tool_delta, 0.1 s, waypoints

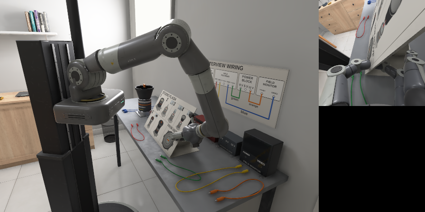R 99 485 852, -52 58 62, 85 32 41, 0, tips 0 -14 158, 30 102 174, 0 8 159, -30 102 174. Base. Camera 579, 0 33 94, 100 -1 0

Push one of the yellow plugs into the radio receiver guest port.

R500500500500499499500t500502499i500502499m500497499r500502499 B500500500
